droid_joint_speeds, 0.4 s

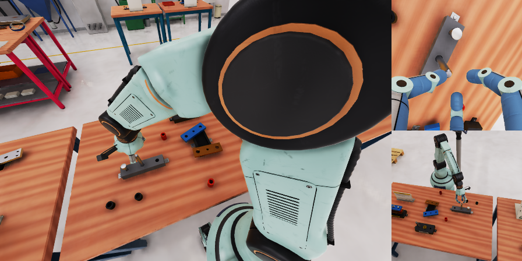R joints -40 14 113 -7 29 46, 395 325 168, 26 21 -94, 96 -4 26, 31, tips 0 -24 146, 21 12 146, -20 12 147. Torso joints 312. Base. Head -20 52. Camera 40 184 658, 58 -21 -78, -35 -94 0

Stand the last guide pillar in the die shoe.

[0.01, 0.27, -0.37, 0.11, 0.57, -0.10, 0.78, 0.000, 0.000, 0.000, 0.000, 0.000, 0.000, 0.000, 0.000, 0.000, 0.000, 0.000, 0.000, 0.000, 0.00, 0.00]
